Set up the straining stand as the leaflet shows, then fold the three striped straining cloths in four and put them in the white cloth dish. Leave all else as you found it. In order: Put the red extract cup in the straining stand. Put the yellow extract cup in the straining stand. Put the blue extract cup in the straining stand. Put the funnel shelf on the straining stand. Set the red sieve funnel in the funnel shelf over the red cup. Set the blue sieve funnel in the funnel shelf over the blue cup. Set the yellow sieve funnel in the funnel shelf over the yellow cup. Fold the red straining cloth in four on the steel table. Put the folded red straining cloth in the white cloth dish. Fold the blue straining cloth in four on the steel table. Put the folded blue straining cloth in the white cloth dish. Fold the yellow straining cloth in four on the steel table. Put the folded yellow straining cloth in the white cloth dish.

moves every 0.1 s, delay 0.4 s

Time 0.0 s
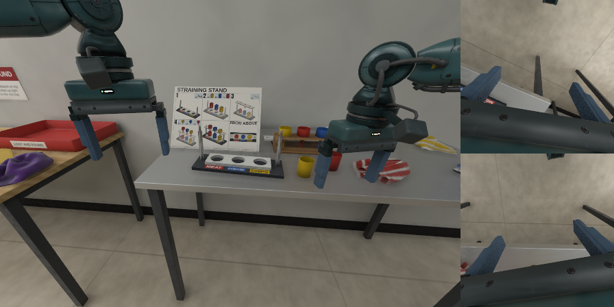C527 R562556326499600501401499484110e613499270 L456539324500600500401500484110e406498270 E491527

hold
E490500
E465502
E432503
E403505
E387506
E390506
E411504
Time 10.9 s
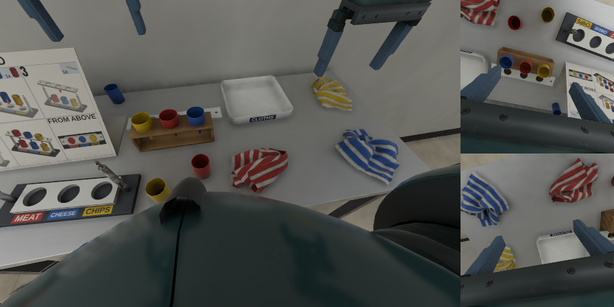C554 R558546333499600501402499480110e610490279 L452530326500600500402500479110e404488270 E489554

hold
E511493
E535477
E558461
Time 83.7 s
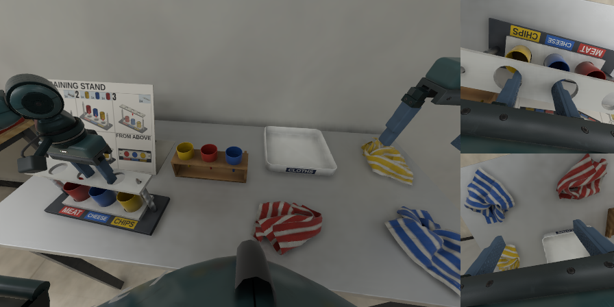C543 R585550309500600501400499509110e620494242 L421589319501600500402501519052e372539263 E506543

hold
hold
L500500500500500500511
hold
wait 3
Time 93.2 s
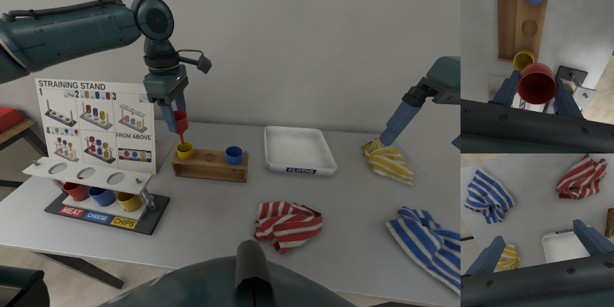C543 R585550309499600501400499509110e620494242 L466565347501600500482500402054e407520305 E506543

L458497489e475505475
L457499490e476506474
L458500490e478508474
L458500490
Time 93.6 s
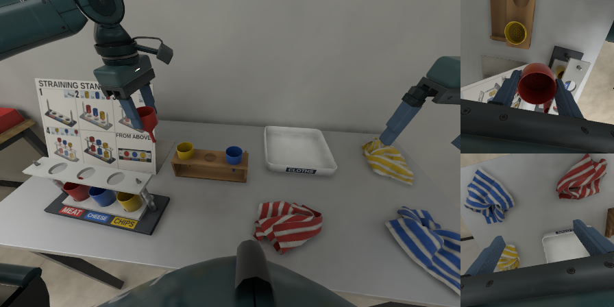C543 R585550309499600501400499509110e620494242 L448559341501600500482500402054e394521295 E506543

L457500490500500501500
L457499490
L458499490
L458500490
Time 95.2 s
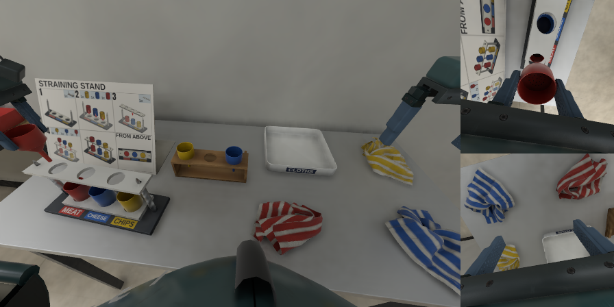C543 R585550309500600501400499509110e620494242 L390562326500600500482500402054e371536260 E506543

L500506501
L500510501
L500513501
L501517501
L501520501
L500521500
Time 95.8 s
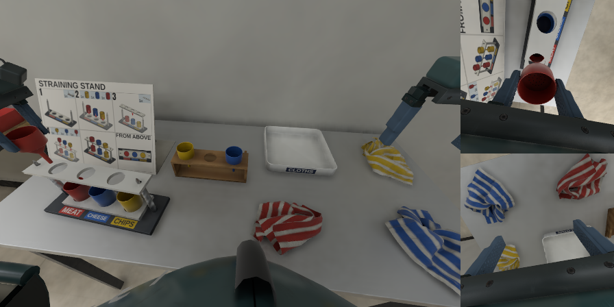C543 R585550309500600501400499509110e620494242 L390563326500600500482500402054e371536259 E506543

L499520500
L500518500
L500516500
L500513500
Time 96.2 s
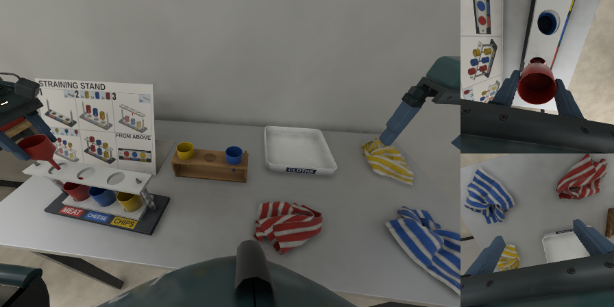C543 R585550309500600501400499509110e620494242 L391571326500600500482500402054e370538258 E506543

L500510500
L500508500
L500506500
L500503500
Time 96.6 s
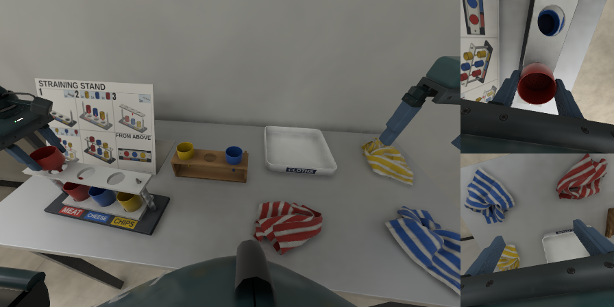C543 R585550309500600501400499509110e620494242 L391579326500600500482500402054e370539256 E506543

hold
hold
L500501500
hold
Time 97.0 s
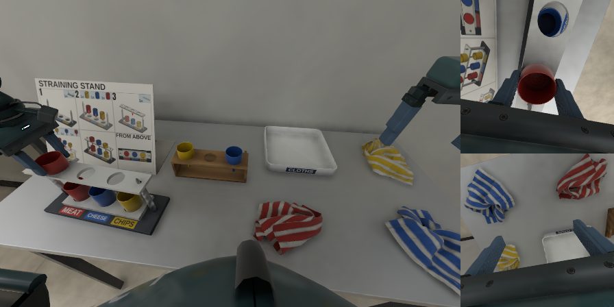C543 R585550309500600501400499509110e620494242 L390583326500600500482500402054e370540255 E506543

hold
L500502500500500500520
hold
hold
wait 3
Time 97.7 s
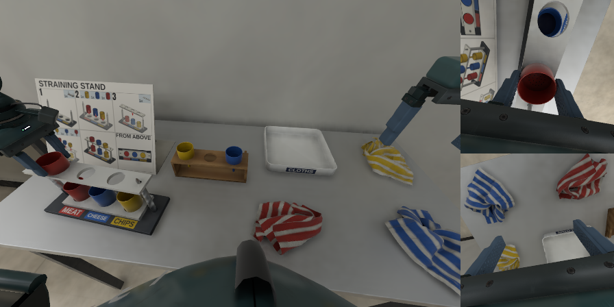C543 R585550309500600501400499509110e620494242 L390583326500600500482500402057e370540255 E506543

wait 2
L500494500
L500487500
L501480500
L502475500
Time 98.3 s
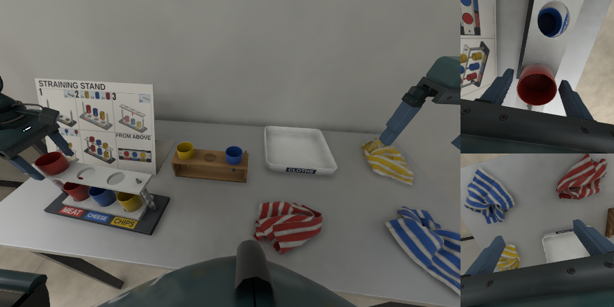C543 R585550309500600501400499509110e620494242 L390583326500600500482500402074e370540255 E506543

L509475502
L519479503
L530487505e506488515
L539493506e506488519
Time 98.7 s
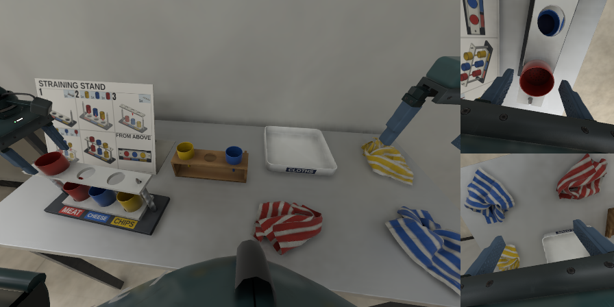C543 R585550309500600501400499509110e620494242 L391577326500600500482500402074e370539256 E506543

L542496506e508490522
L543498506e509490523
L543498506
L544498507
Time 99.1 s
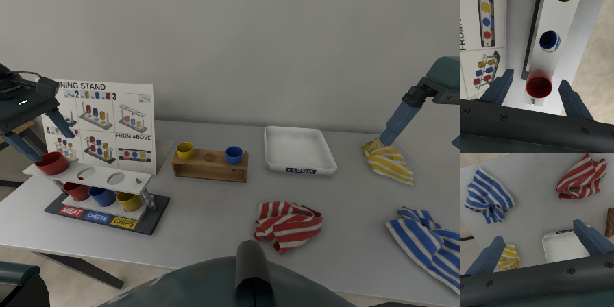C543 R585550309500600501400500509110e620494242 L401569328500600500482500402074e371536261 E506543

L543497507
L543497506
L542497506
L543497506e521487526
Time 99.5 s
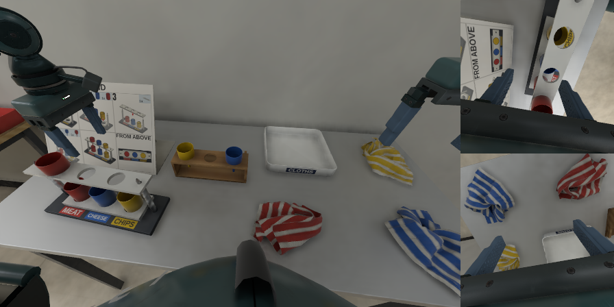C543 R585550309500600501400500509110e620494242 L420568331499600500482500402074e375531271 E506543

L543499508e524487526
L542501509e526489526
L541503510
L541504510
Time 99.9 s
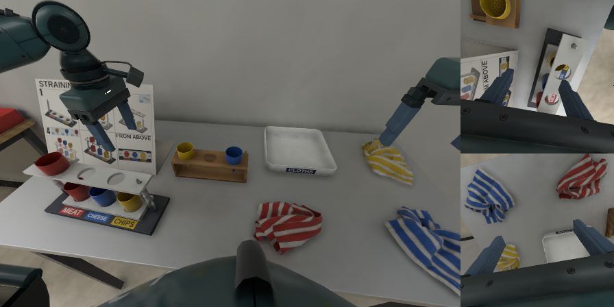C543 R585550309500600501400500509110e620494242 L439567334500600500482500402074e383527284 E506543

L542505511
L542505511
L542505511
L541505511
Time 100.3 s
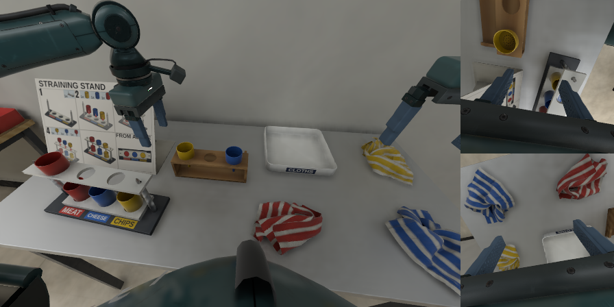C543 R585550309500600501400500509110e620494242 L458567338499600500482500402074e394522296 E506543

L541504511e536497516
L542505511e538497514
L540505510e537499512
L538506510
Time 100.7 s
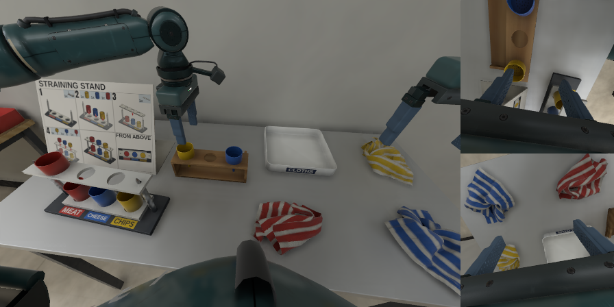C543 R585550309500600501400500509110e620494242 L477569343499600500482500402074e409520306 E506543

L530510509500500499500
L522515507
L514518506
L508518505
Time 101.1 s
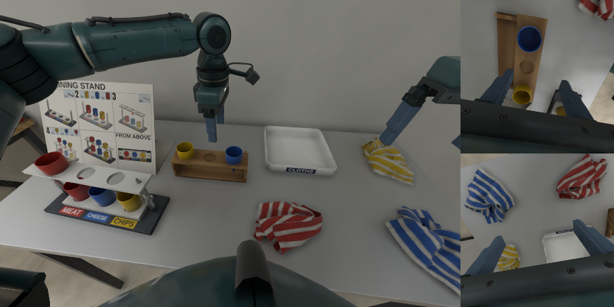C543 R585550309500600501400500509110e620494242 L495571347499600500482500402074e426520313 E506543

L505515504
L503510503
L501505501
hold
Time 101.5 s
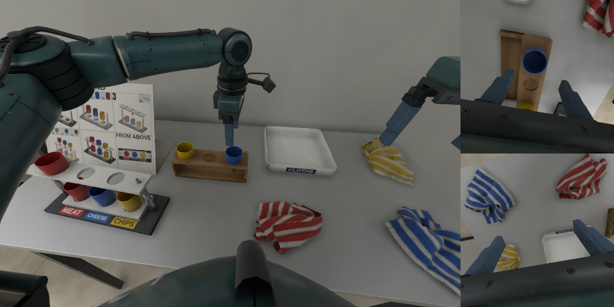C543 R585550309500600501400500509110e620494242 L504578350500600500482500402074e437523316 E506543

L500500500
hold
L500501500
L500505500
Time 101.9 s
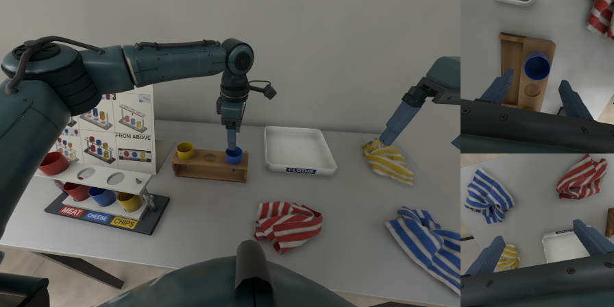C543 R585550309500600501400499509110e620494242 L505582352500600500482500402074e438526317 E506543

L500510500
L500515500
L501519500
L501522500e501507501
L501522500
L500520500
